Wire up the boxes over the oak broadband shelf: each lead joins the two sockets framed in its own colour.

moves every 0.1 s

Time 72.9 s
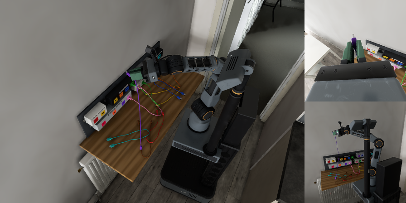C550 R476646412402518490490500599011e595672451

R500450510499502506500
R496460509
R495471507500501501500
R497484505
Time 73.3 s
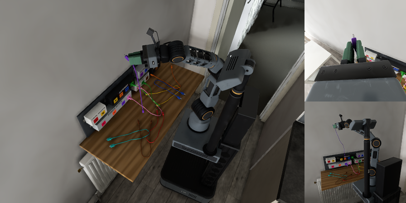C550 R475629416401513492492500600011e588671447

hold
R500500500
hold
hold
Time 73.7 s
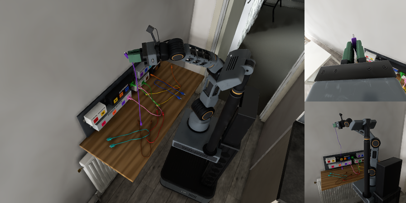C550 R474627416401513492492500600011e588671447

hold
hold
hold
hold
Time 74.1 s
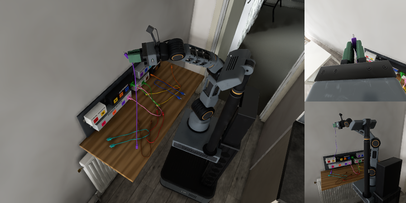C550 R474628416401513492492500600011e588671447

hold
hold
hold
hold
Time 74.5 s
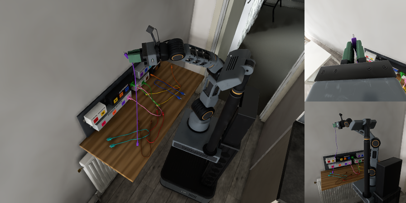C550 R474628416401513492492500600011e588671447

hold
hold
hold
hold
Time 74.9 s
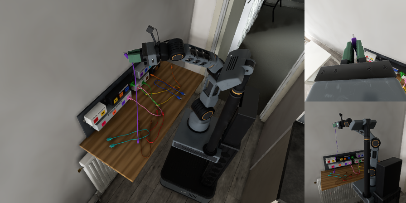C550 R474628416401513492492500600011e588671447

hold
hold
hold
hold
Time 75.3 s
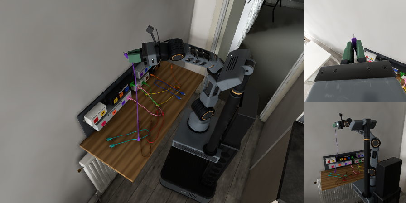C550 R474628416401513492492500600011e588671447

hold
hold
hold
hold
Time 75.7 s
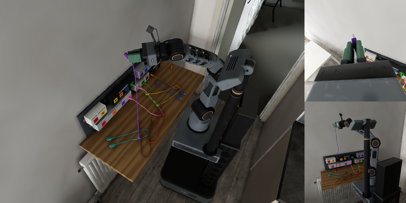C550 R474628416401513492492500600011e588671447

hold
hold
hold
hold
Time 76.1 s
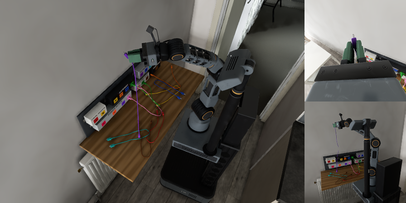C550 R474628416401513492492500600011e588671447

R491494503
R481492506
R470505508500501500500
R467521511
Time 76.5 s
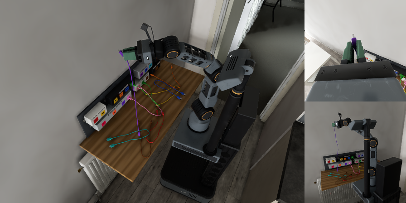C550 R467627418401513492492500600011e582670444

R475534519500503500500
R486540527500505500500
R498542533500507496500
R506542537500509491500
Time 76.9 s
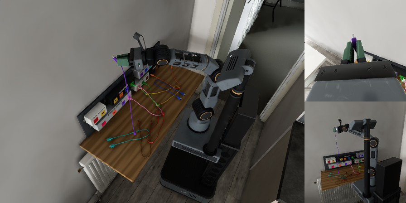C550 R461642428401514498498500600011e586671445

R511541538500511488500
R515541538499512488500
R517540538499511488500
R517540539498510487500
